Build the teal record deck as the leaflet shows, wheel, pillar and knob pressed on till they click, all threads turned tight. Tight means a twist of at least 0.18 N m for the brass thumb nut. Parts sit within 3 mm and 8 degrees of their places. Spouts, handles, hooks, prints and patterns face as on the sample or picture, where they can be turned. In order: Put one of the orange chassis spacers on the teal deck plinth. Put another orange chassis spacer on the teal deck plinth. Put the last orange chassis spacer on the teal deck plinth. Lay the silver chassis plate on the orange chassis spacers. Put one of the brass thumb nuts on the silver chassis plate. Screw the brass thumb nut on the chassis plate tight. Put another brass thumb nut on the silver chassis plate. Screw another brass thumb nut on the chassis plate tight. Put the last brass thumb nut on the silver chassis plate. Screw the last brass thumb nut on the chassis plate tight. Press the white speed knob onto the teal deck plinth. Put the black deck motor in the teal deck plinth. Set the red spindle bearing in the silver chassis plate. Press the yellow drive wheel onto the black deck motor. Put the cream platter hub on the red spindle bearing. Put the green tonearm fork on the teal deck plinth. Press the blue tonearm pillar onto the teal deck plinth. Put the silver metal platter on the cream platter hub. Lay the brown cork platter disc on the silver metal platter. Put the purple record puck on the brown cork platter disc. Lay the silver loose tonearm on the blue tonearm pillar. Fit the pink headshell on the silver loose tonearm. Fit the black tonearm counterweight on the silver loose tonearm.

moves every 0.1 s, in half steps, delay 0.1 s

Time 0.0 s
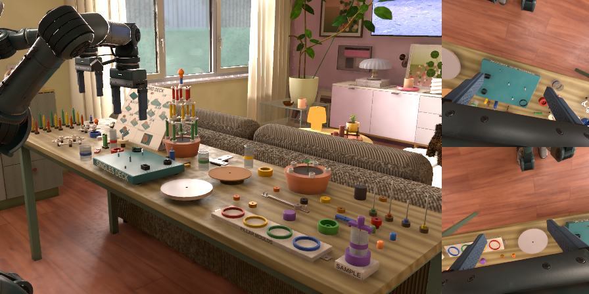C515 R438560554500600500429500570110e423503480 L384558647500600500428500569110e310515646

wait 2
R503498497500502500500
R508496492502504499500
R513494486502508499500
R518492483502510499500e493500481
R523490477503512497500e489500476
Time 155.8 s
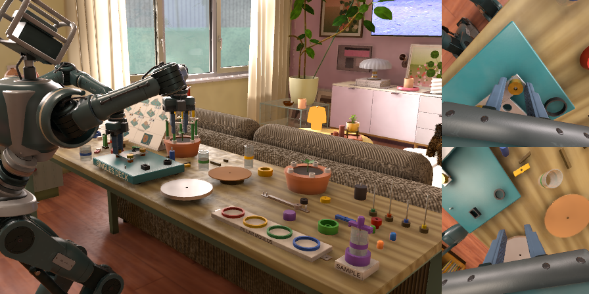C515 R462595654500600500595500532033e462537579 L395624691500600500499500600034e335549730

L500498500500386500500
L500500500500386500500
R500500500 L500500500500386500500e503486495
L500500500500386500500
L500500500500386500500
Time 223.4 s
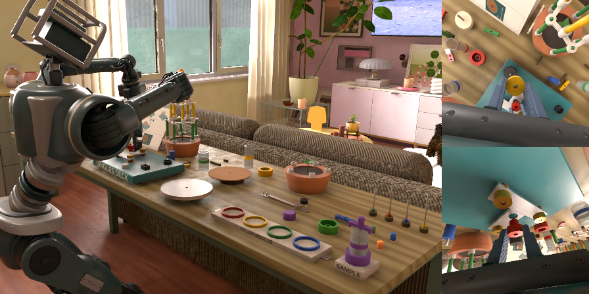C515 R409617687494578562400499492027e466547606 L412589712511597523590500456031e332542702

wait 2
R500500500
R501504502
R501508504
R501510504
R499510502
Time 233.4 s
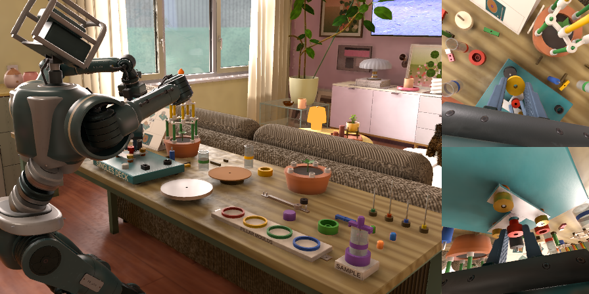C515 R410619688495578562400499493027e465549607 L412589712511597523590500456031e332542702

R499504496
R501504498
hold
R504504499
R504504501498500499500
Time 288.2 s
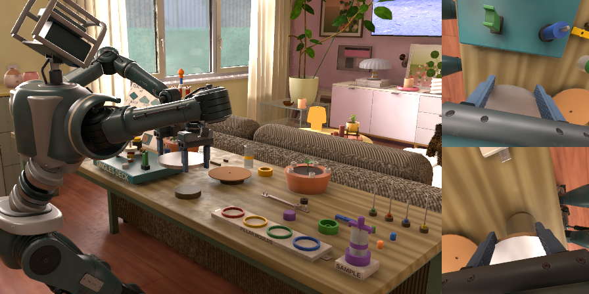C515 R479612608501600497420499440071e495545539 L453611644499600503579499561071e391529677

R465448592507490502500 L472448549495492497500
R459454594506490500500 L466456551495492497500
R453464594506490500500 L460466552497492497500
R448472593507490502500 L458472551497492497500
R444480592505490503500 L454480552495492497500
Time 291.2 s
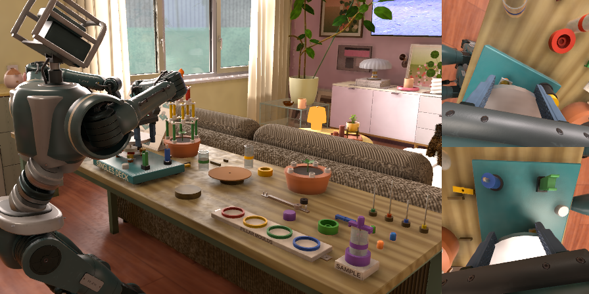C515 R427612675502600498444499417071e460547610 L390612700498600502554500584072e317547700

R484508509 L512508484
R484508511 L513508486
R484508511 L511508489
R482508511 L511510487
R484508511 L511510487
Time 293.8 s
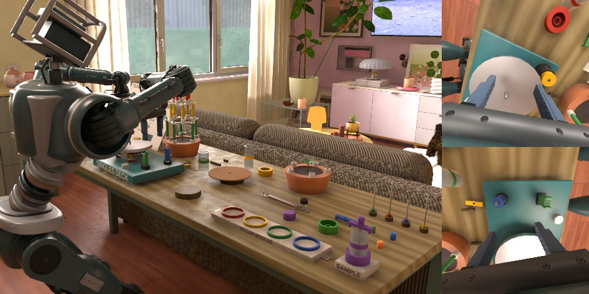C515 R440602666501600500440501420070e474539596 L406603695500600500563500578070e336540702

R599496436498508501500 L619500464500514500500
R599510436500508500500 L610512464500512500500
R597520436500510500500 L601520466499512498500
R595530437500510500500 L581522476499508498500
R593536439498508501500e536516426 L558518484499504498500
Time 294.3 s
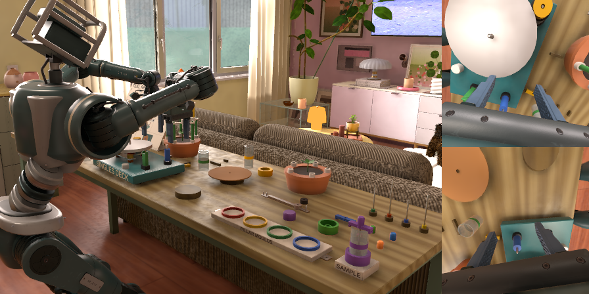C515 R467603648500600500434500425070e489542574 L436605685499600500572501570070e366539698

R593542439498508499500 L531510492
R590544442499508498500
R582544444500506500500 L501500502502500499500
R576540450500506500500
R562532460
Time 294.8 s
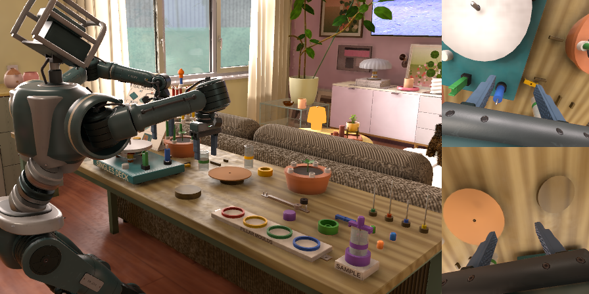C515 R491615632500600500429500430070e496549556 L442607684500600500572500569070e370540697

R544524471499502498500 L498500501
R523512485
R509504495500502500500
R502500499
hold
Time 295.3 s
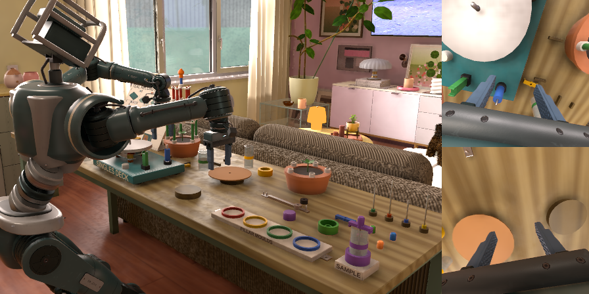C515 R500619626500600500427500432070e497551552 L442607684500600501572500569070e370540697

hold
hold
hold
R499498502
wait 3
B504498500
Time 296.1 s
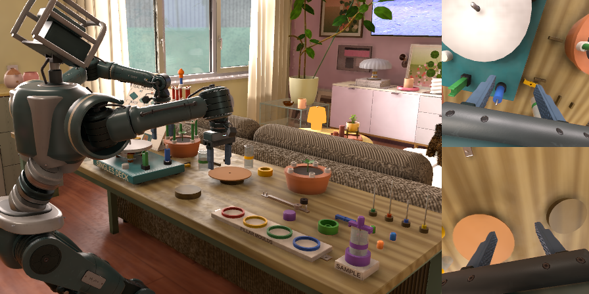C515 R499619627500600500427500432070e497550553 L442607684500600501572500569070e370540697

B515494500
B529488500
B540483500
B544481499
B540483499
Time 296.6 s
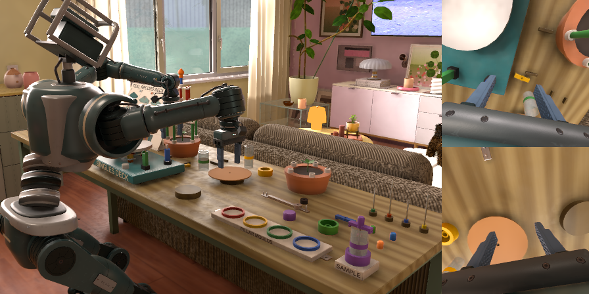C515 R513619632500600500427500432070e513550559 L456607689500600501572500569070e386540703

B529487500
B513494500
R498498499
hold
hold
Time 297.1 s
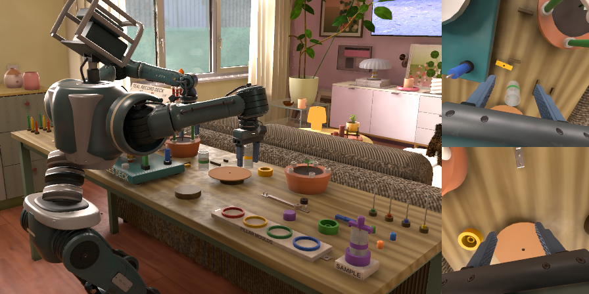C515 R524619635500600500427500432070e521551561 L467607692499600501573500569070e394540706

hold
hold
hold
R497514497500506500500 L519500485
R492526492500514500500 L537500469500502500500
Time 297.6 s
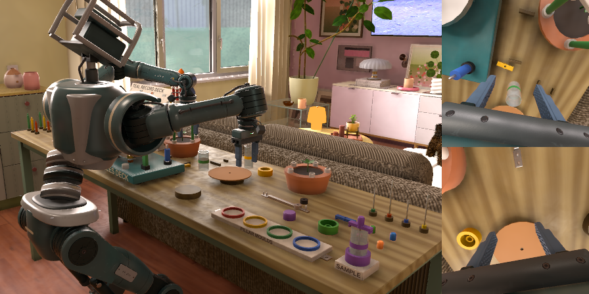C515 R523620635500600500426500433070e521551561 L468607691500600500572500569070e396540705

R494530491500514500500 L556504456500506500500
R495526497500510500500 L568510446500506500500
R498518501 L575528440500506500500
L575548440500508500500
L567558449499508498500
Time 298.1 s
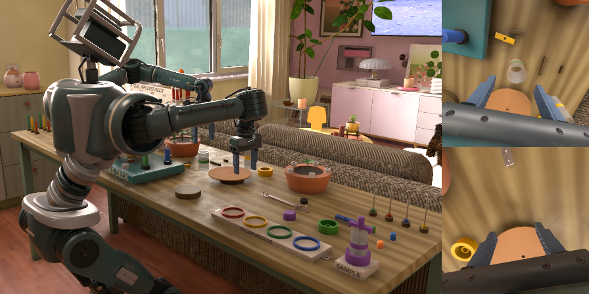C515 R523626634500600500421500439070e521553561 L487613677499600500577501564070e416545694

L553560459501506498500
L532556475501504498500
L515546488500504500500
L505526496
hold
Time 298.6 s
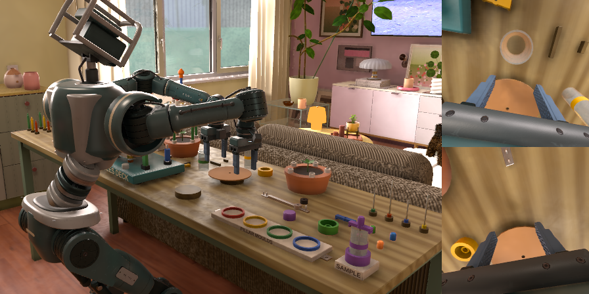C515 R523626634500600500421500439070e521553561 L495626670499600501579500561070e425554688

hold
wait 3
R499500498
hold
hold
hold
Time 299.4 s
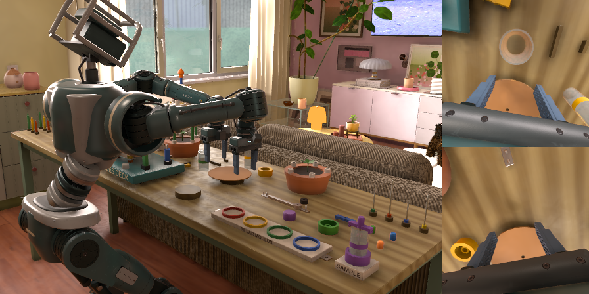C515 R522626634500600500421500439070e521553561 L495626670499600501579500561070e425554688

R501516502 L500516500
R501530502 L501532502
R501534502 L501534502
R500530500 L500528500
R500522500 L500522500
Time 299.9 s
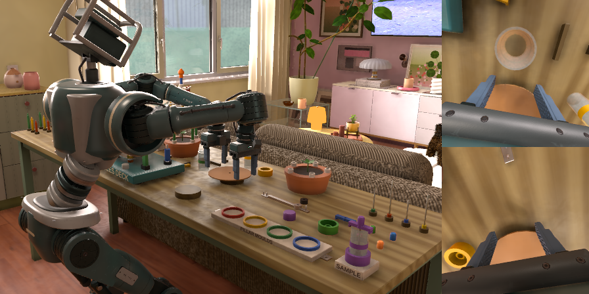C515 R523633634500600500421500439070e522556562 L495632670499600501579500561070e425557688

R500516500 L500516500
R500508500 L500508500
hold
L500500500
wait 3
R500500500 L499500498
hold
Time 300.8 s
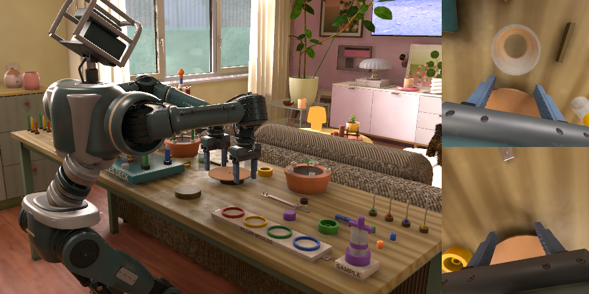C515 R523635634500600500421500439070e522557562 L495635670499600501579500561070e426558688

hold
hold
R497500505 L503500495
R492500510 L506500492
R492500510 L508500490
R494500508 L506500492
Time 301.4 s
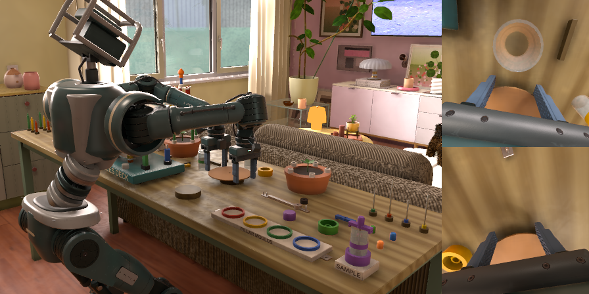C515 R522635636500600500421500439070e522557564 L495635669499600501579500561070e427559687

R494500508 L504500491499500498500
L503500489
R496498509 L503500489
R496498509 L503500489
L503500487
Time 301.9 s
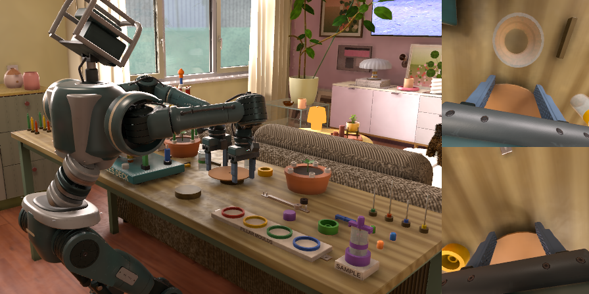C515 R521635636501600498421499438070e522557565 L496635669500600502578499563071e427558686

hold
hold
R496484509 L503486487
R496466509 L503468487
R496448509 L501450487496504499500
R496438509502502501500 L501440487
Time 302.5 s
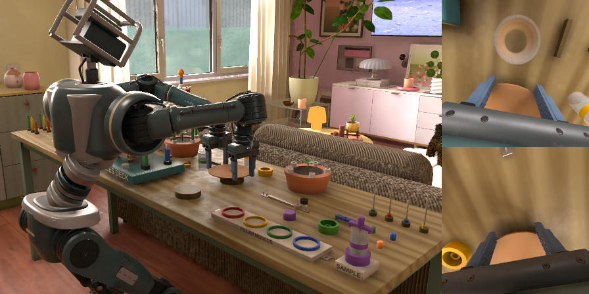C515 R521630636501600498421499439070e521555564 L496630669500600502578499563071e426555686

R499434511 L503436487
R498436509 L503438487
R496444509e495472495 L501448487
R496456509 L501462487
R496476509 L503478487
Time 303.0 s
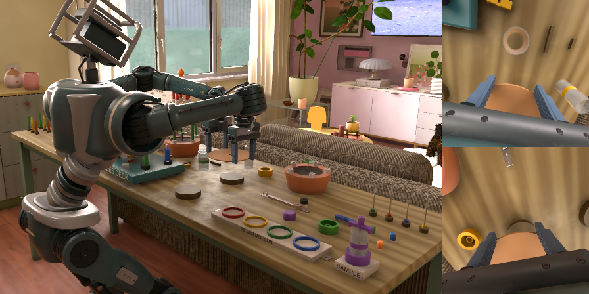C515 R521615636501600498421499439070e520548562 L496614669500600502578499563071e425548686

hold
hold
L501500487
B499501500
B491504500
B478511500
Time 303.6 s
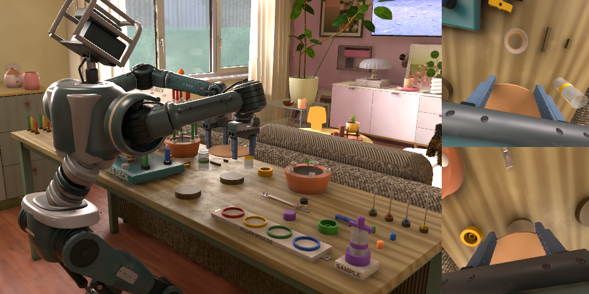C515 R520613636500600498421499439070e519548562 L496613669499600502578499563071e423547686

B465518501
B457521501
B456521501
B463519500
B475513500
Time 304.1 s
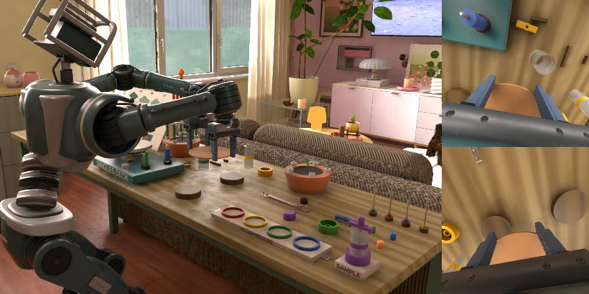C515 R498613629501600498421499438070e496548555 L474612662500600502578499563071e400547679

B490505500
hold
hold
hold
hold
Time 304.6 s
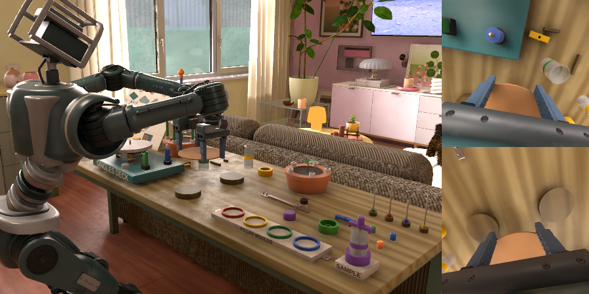C515 R494613628500600498421499438070e493548555 L469613661500600502578499563071e398547678

hold
hold
R488486516 L490490492
R475476523504500501500 L477480500496502499500
R463468531504498501500 L465472507496500499500
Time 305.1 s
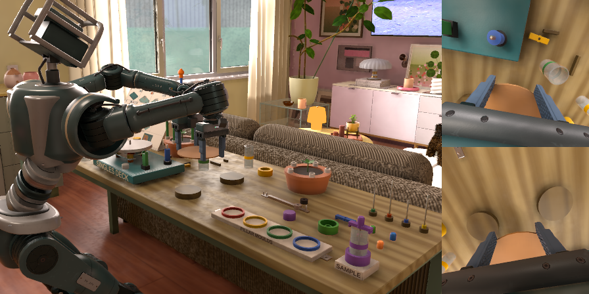C515 R492611629500600498422499438070e493546556 L467610663500600502577499564071e395546680

R452466536 L454468513
R442468545504498501500 L441470520498500501500
R433472549504496501500 L432474525498498499500
R427480553504496501500 L426482526496498499500
R426488555504496501500 L425490529496498501500
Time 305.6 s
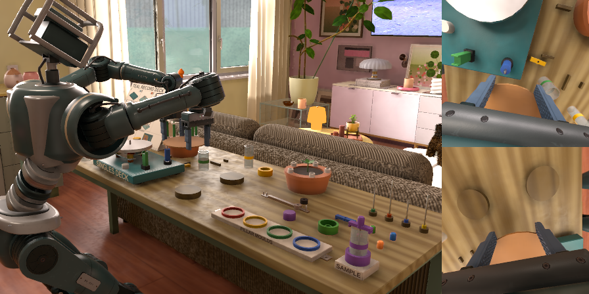C515 R476604639501600498425499434070e489542567 L450603671500600502574499567071e379539691

R426494555502494501500 L425496529496496501500
R424496556504494501500 L423498529496496499500
R424498556504494501500 L423498529496496499500
R424498556504494501500 L423500529498496499500
R424498556505496503500 L425500529498498501500
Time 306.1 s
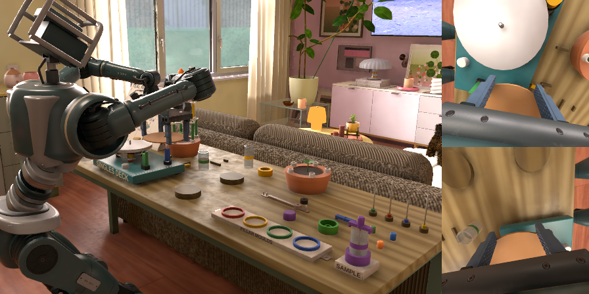C515 R457603652501600498430499429070e482541583 L428603682500600502569499572071e357539700

R424498556505496503500 L425500529496498501500
R424498556505494503500 L425500529496496499500
R422498556504496501500 L423500531498496499500
R422498554504496501500 L425500531498498499500e416512502
R423500554505496503500 L427502530496498499500
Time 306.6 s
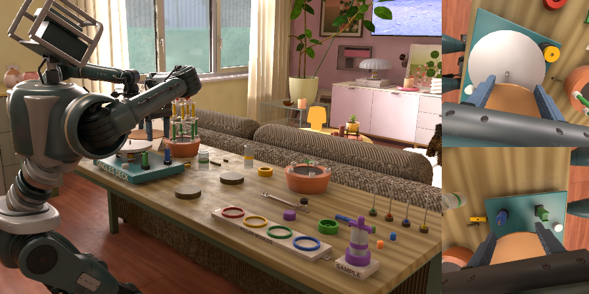C515 R437603665502600498434499425070e470541599 L407603693500600502564499576071e333542703

R431506550505498503500 L435506526
R439510543505498503500 L446512521498500501500
R455518533 L461520510
R471522522 L480524501498502499500
R485516514 L493518496
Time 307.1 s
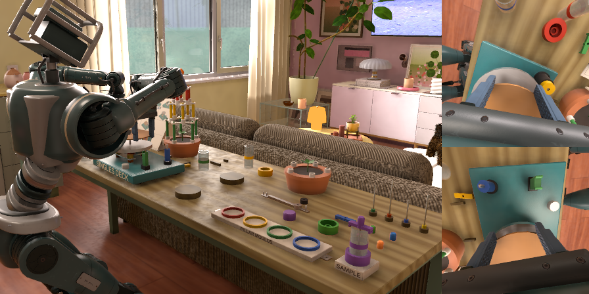C515 R425607673501600498437499422070e460544609 L393607700499600502562499579071e319548703

R491504511505502503500
hold
L504500491496504499500
hold
R494500510
R495504512 L504506493
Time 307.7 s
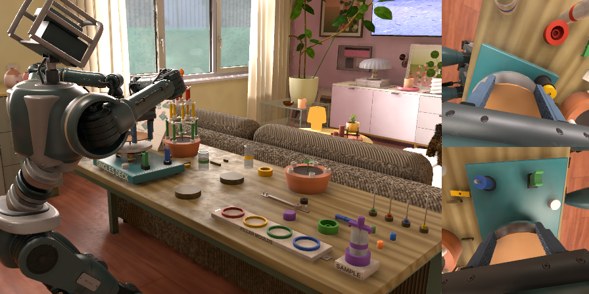C515 R424608673501600498437499422070e460545609 L393608700499600502562499579071e319548703

R495508512 L505510495
R495506512 L504508493
R494502510 L504504491
R494504508 L504506491
R494510508 L504512491
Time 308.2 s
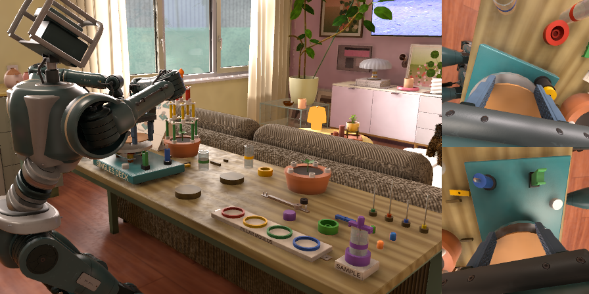C515 R424610674501600498437499422070e459546609 L393609701499600502562499579071e319549703

R494512508 L504514491
R496512507 L504514491
R496512507 L506514490
R496512507 L506514490
R496512507 L506514490
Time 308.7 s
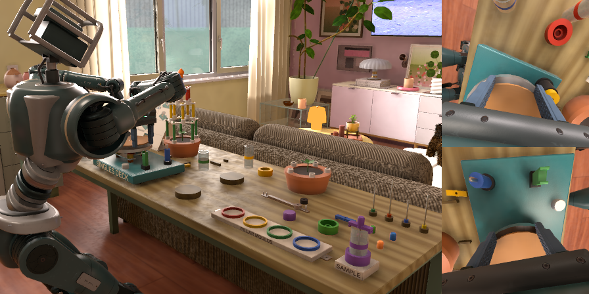C515 R424613674501600498437499422070e460547610 L393613701499600502562499579071e319550703

R496512507 L505512488
L505508488
hold
hold
R496500507 L502502493
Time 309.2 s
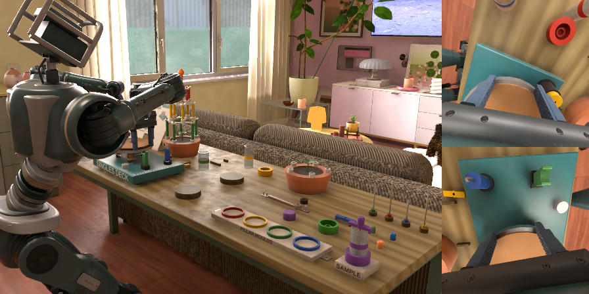C515 R424615674501600498437499422070e460548610 L393615700499600502562499579071e320550703

R497502505 L501500496
R499502502 L499500496
R501500498 L498500499
R505500496 L495500504
R511496493 L492498508
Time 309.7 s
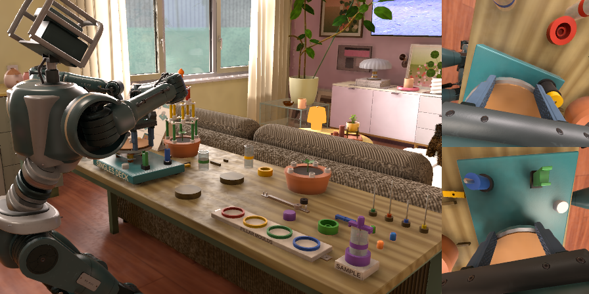C515 R425615673500600500437500423070e461548609 L393615701500600500563500578070e319551703

R513474488 L492480510
R518452483501502502500 L495464512
R544448463503504503500 L493462521
R569458440503506503500 L491472529e490490494
R585472425504508505500 L495484520
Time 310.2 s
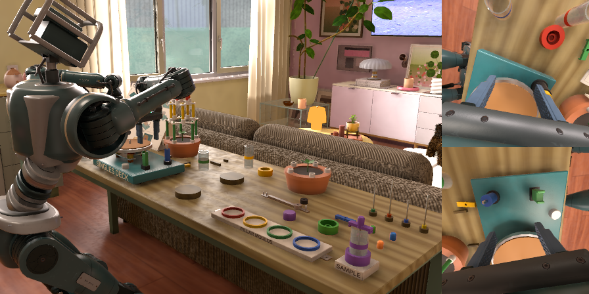C515 R435605665498600502434500425070e472542598 L391607706500600500563500578070e316550702

R592484419504508507500e575486395 L500494506
R593490417506510507500e569496388
R593496417506510507500e560506384
R595498416506510507500
R596500418506510507500
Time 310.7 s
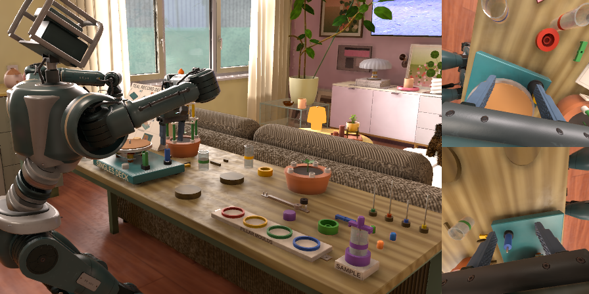C515 R461602642492599509428500431070e490542566 L390607706500600500563500578070e316549702

R594502419506510507500
R594504419506512507500
R594506419506512507500
R594510419508512506500
R594514419508512506500
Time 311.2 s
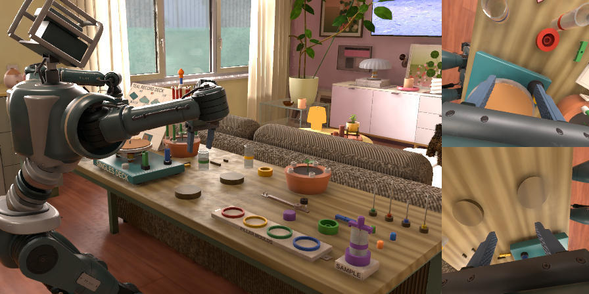C515 R487603618487598517420500439070e493551534 L390607706500600500563500578070e316549702

R594518419508512506500
R594522420508512506500
R593526421507512504500e478520435
R593530421507510504500
R593528421507510504500
